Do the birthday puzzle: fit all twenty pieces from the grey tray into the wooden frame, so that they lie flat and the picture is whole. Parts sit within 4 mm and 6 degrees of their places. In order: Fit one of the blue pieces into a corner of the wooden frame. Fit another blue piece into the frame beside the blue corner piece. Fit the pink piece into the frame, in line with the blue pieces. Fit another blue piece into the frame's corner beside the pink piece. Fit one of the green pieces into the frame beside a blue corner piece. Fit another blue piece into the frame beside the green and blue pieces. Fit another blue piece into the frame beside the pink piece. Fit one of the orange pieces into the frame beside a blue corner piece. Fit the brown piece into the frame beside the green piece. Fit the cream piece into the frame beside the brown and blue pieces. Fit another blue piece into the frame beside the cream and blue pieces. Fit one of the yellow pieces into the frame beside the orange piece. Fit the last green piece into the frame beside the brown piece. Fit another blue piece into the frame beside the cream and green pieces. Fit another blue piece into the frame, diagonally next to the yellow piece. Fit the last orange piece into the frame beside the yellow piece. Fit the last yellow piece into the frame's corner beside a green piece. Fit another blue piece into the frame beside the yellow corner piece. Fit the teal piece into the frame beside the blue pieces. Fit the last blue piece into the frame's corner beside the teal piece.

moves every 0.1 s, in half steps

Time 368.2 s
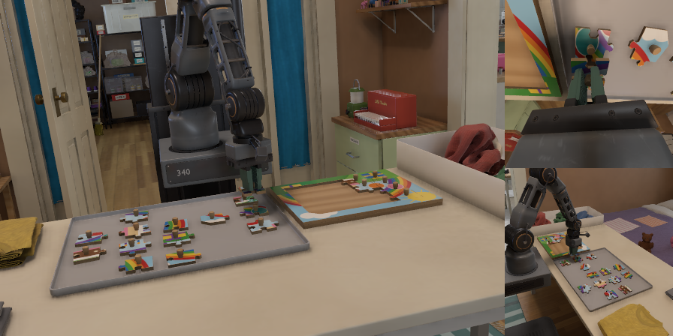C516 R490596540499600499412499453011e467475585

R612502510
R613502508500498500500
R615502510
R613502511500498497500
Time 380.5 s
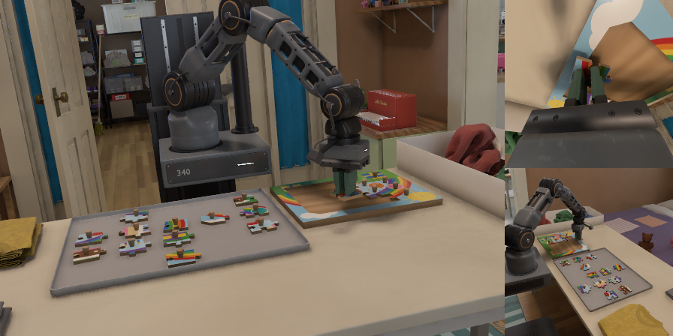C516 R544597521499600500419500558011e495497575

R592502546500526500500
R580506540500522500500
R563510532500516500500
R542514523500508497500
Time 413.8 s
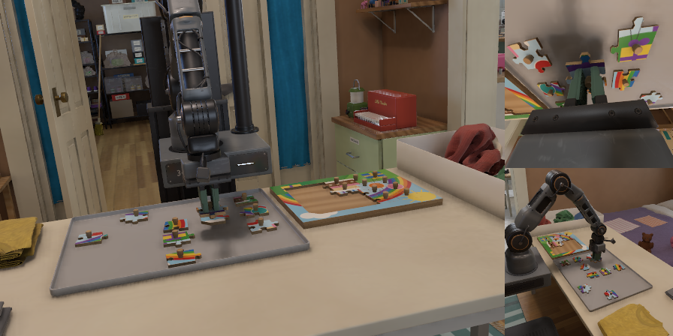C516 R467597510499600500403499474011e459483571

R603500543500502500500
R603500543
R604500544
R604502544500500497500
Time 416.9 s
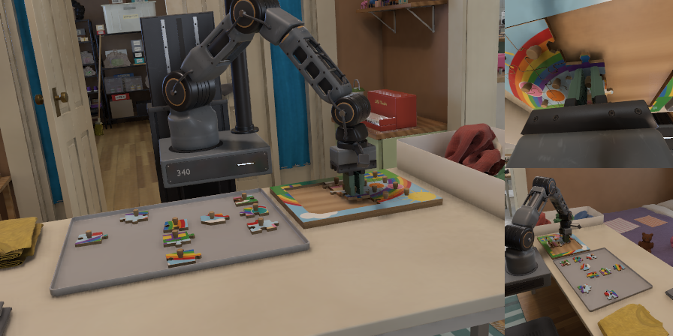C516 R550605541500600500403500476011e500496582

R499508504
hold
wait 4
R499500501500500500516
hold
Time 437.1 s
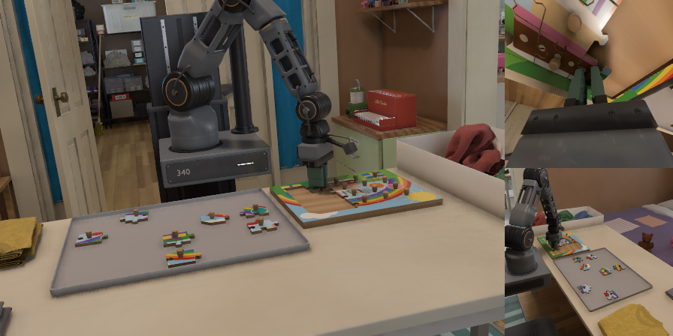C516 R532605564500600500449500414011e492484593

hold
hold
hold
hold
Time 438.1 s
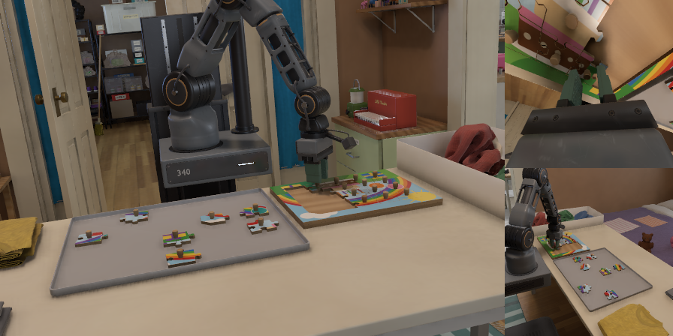C516 R531600563500600500447500415027e489481594

R454474435500540500500
R444488419500552500500
R441498417499560501500
R443502415499564501500
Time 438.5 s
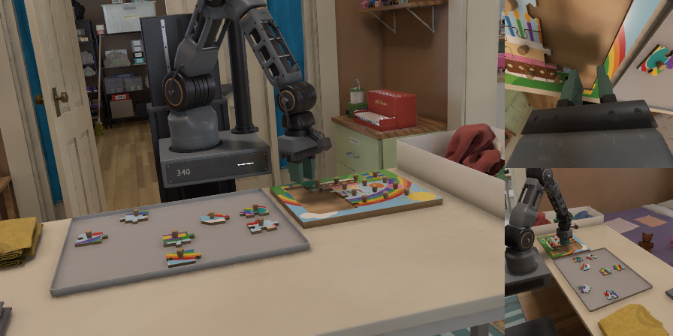C516 R519597546500600500419501441027e481479587

R443502415499566501500
R441502417499568501500
R441502417499566501500
R444502417499560501500
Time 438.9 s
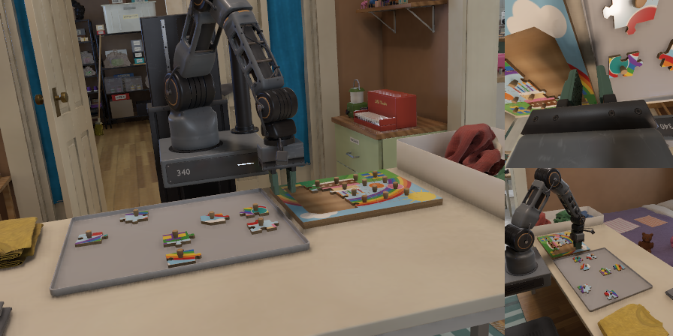C516 R508597530500600500402500481027e476482578

R446504421500554500500
R453508431500544500500
R460512446499530501500
R474518464497516500500
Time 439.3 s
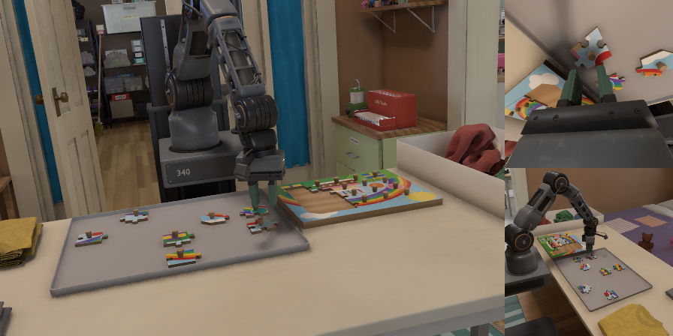C516 R496598512500600500402500520027e471486570

R485520481497506500500
R494514494499502501500
hold
R500502503
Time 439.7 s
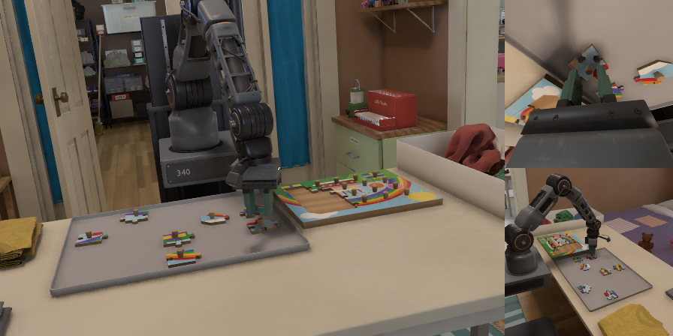C516 R494601509500600500403500523027e471489567

hold
hold
hold
R499518501
R499536501
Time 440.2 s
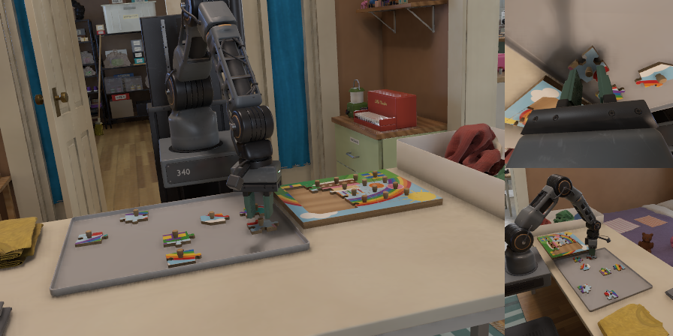C516 R494602509500600499403500523027e471489567

R499536501
R500524503
R500512503
hold
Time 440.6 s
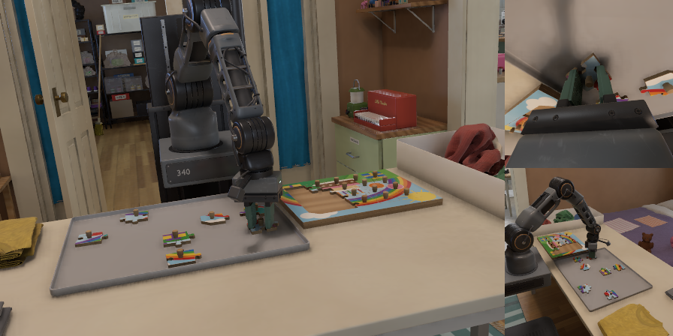C516 R494608509500600500403500523027e472493564

R499500501500500500473
hold
hold
hold
hold
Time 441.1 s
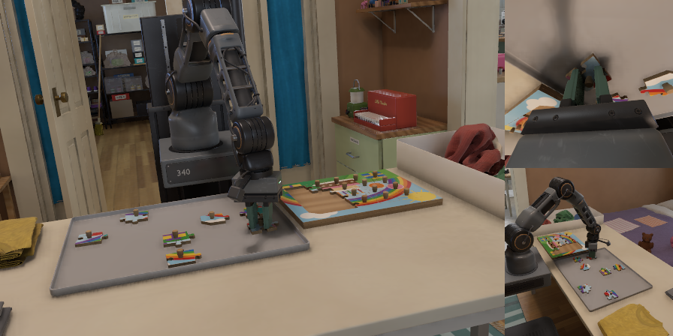C516 R494608508499600500403500523016e472493564

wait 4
R499502504
hold
hold
hold
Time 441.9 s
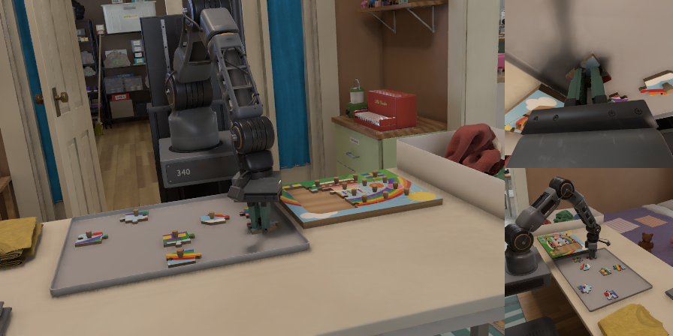C516 R494608509499600500403500523011e472493564

R502478504500498500500
R507456510500492500500
R525450529499472499500
R544458550500450500500
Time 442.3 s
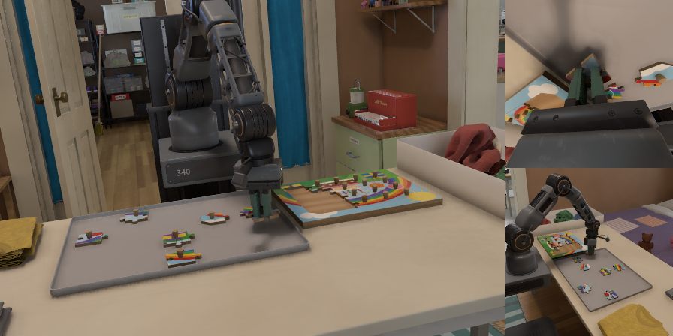C516 R495602510500600499402500518011e472488569

R557474565500434500500
R564490572500426500500
R566498573500422500500
R566500573501418499500
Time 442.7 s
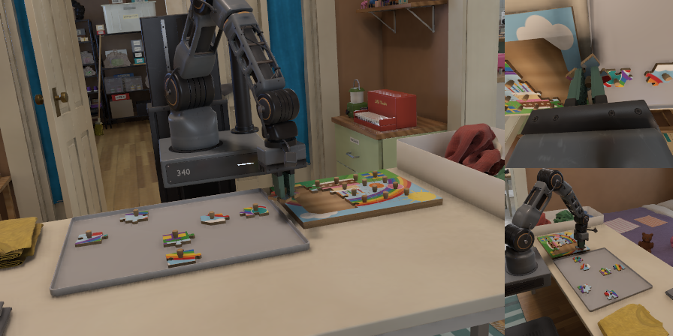C516 R510596526500600499408499460011e477483578

R563502573501418499500
R564502572500420500500
R563502570500426500500
R558504566500438500500
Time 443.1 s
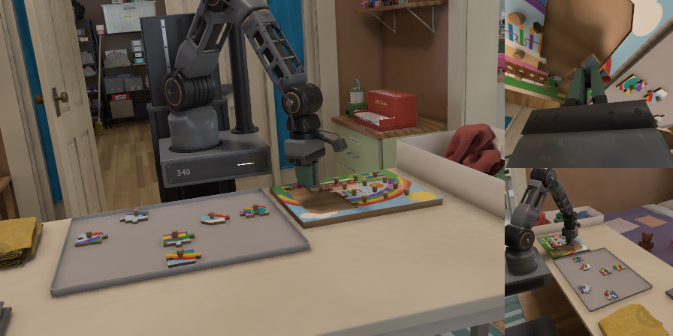C516 R524597541500600499448499415011e484482585

R550506555500454500500
R538510544500466500500
R526514530501482499500
R515516519
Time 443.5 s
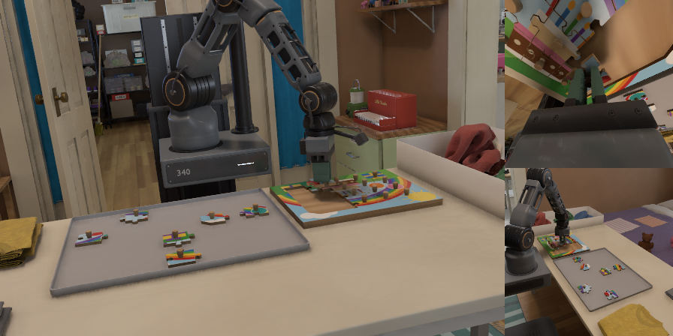C516 R533599550500600500472500404011e489483588

R506510511500500500500
hold
R500502503
hold
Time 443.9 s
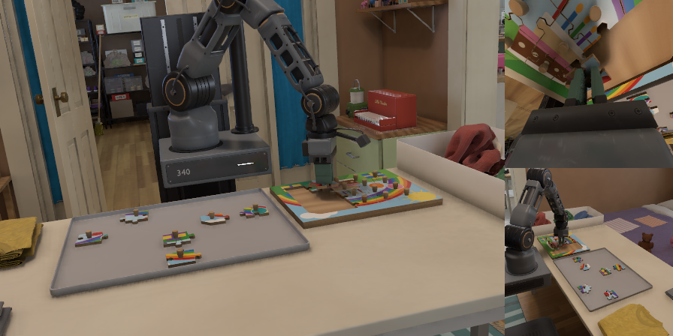C516 R534600552500600500473500404011e490484588

hold
hold
hold
R500512500
R500524500
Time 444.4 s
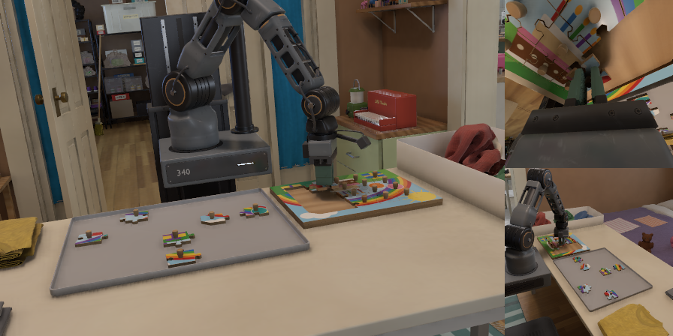C516 R534601551500600500473500404011e491485588

R499524501
R500516503
R500512503
R500512503
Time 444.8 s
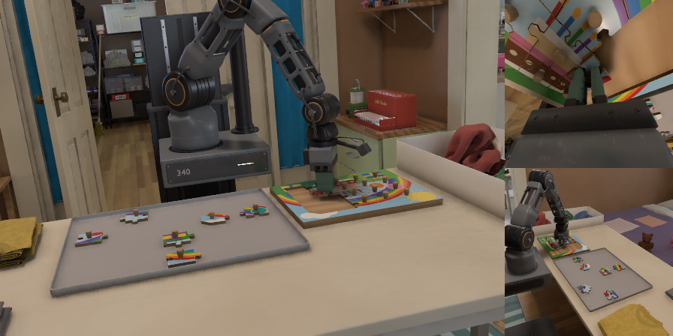C516 R535605551500600500473500404011e493487587

R500510503
R500506503
R497504503
hold
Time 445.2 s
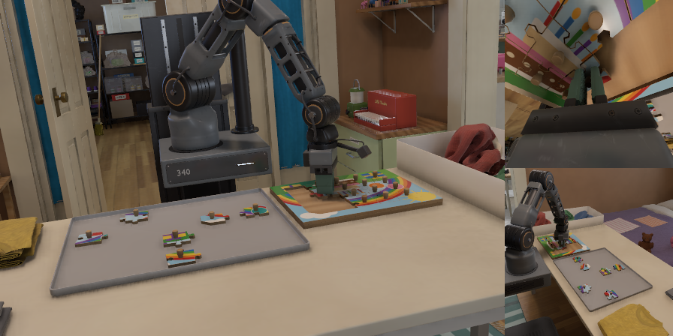C516 R535606551500600500473500404011e493488586

hold
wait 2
R500502503500502500516
hold
R500500503500500500500
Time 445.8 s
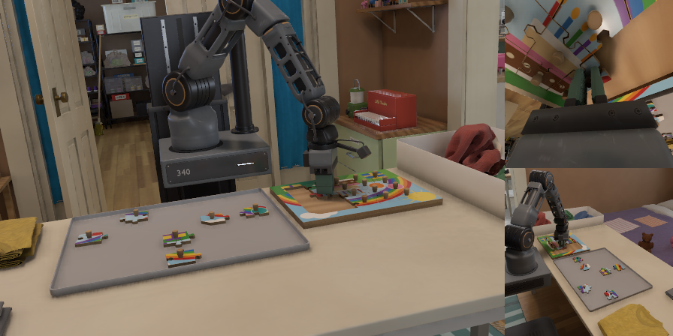C516 R534606551500600500472500404011e493488586

R500500503
hold
hold
hold
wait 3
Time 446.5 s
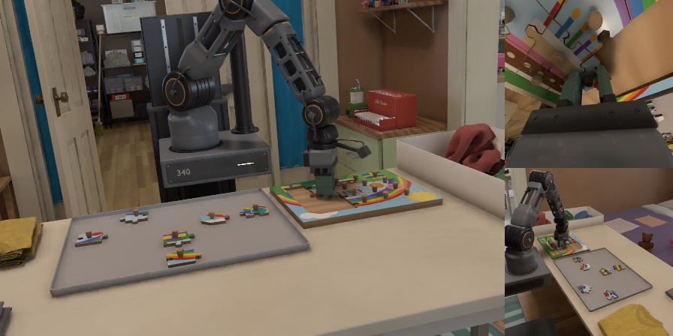C516 R535606551500600500472500404027e493488586

R493474502500498500500
R480450501500496500500
R446452499500490500500
R416472495500484500500
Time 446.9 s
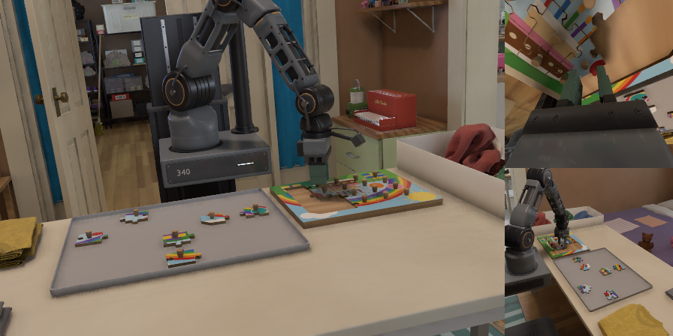C516 R529598551500600500476500403027e487482589

R399490493500480500500
R394498493499476501500
R394502493499472501500
R392502492500472500500
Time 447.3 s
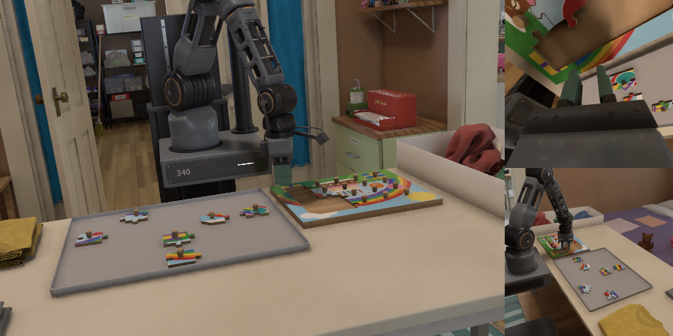C516 R506597549500600500494500400027e475476589

R392502492500470500500
R394500493499470501500
R394500493499468501500
R392502492499468501500
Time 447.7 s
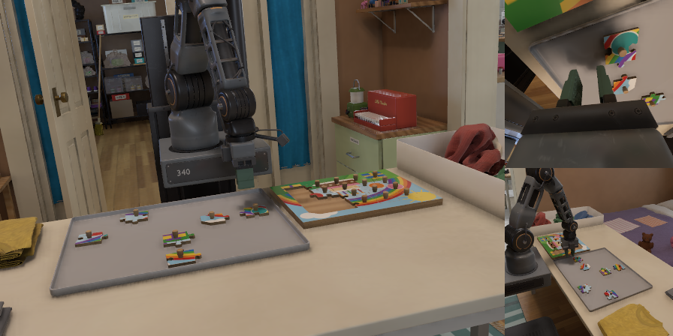C516 R483597547501600500517500401027e464473589

R392502492500468503500
R392502492500468503500
R392502492499468501500
R392502492499470501500
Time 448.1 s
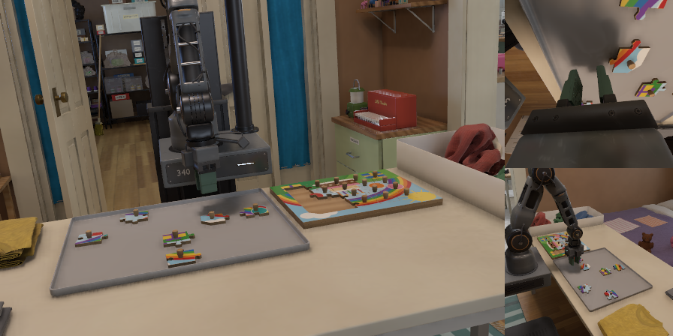C516 R460597545500600500540500408027e453471588

R392502492499472501500
R392502492499472501500
R394502490499474501500
R398504491500478503500
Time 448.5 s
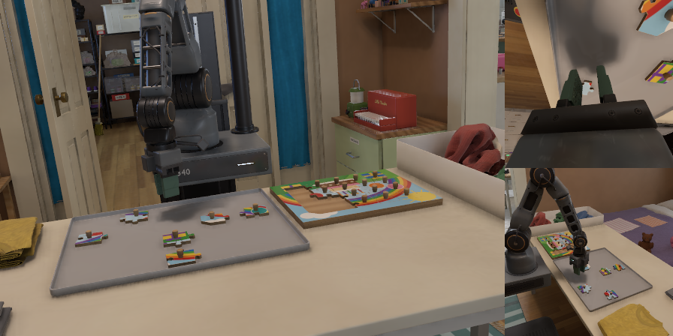C516 R439597543500600500556500417027e443472587

R411508492500482503500
R425512495500486500500
R448518497
R469522498499498501500
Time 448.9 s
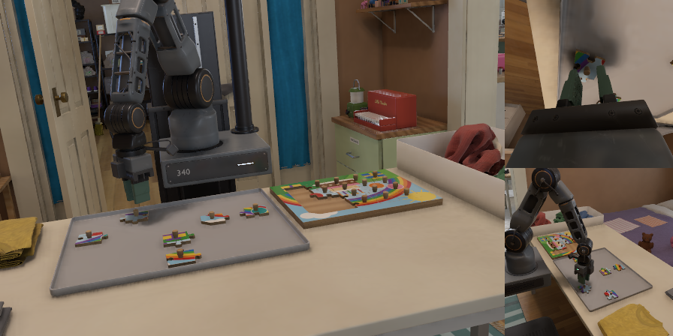C516 R420599541500600500566500425027e435475584

R487516499
hold
hold
hold
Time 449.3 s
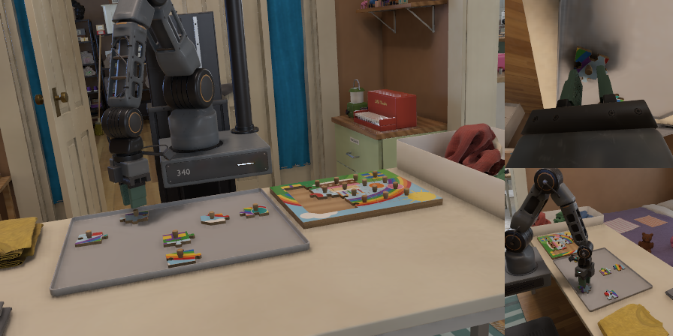C516 R419601541499600500566500425027e434476582

hold
R499520504
R497536503500498500500
R497534503
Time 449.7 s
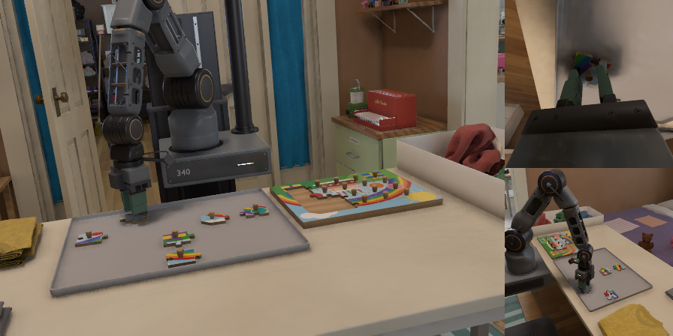C516 R419606541499600500566500425027e433478579

R499524504500500500500
hold
R499504501
hold
R500502503500500500473
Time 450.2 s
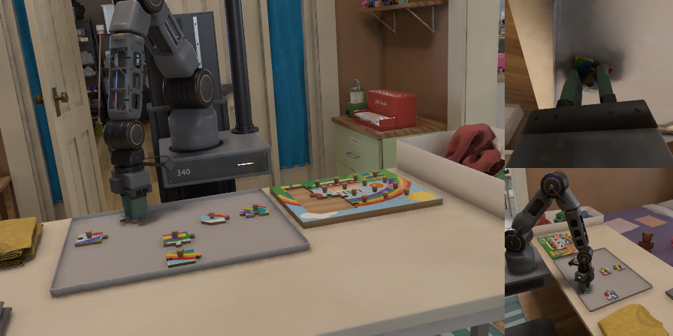C516 R419608541499600500566500425027e432480577

hold
hold
hold
hold
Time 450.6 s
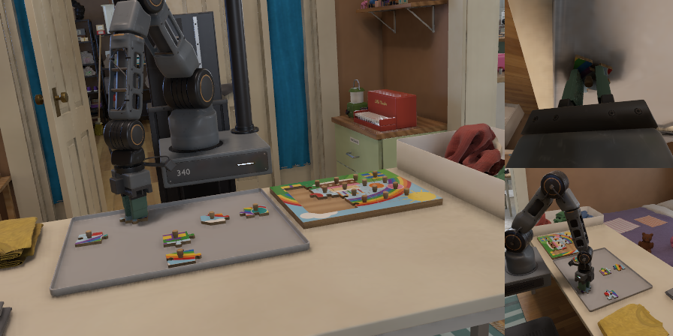C516 R419608541499600500566501425019e432480576

hold
hold
hold
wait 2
R501478501500502500500
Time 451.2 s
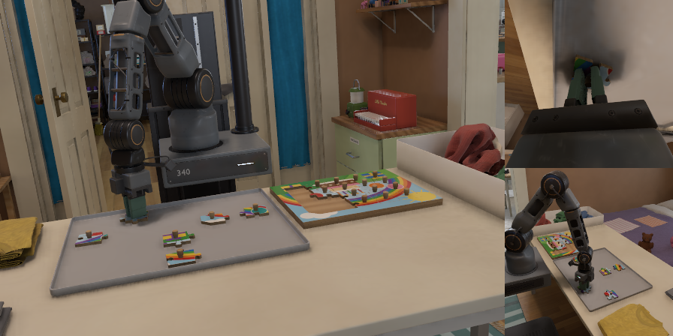C516 R419608541499600500566501425011e432480576

R510454501500510500500
R538448503500528500500
R569458502500546500500
R591476500501560499500
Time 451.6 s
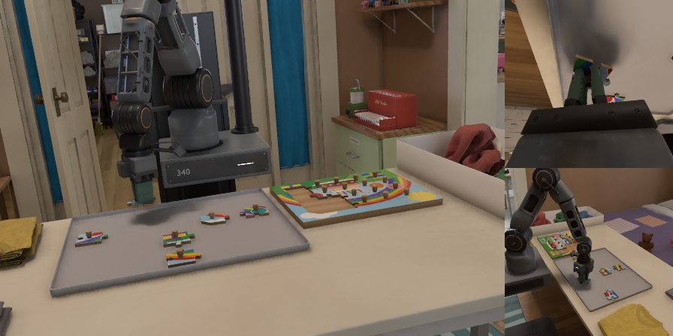C516 R425599541499600500554501416011e439474585

R599492500500568497500
R602500500499574499500
R603502501500580500500
R602502503501584499500
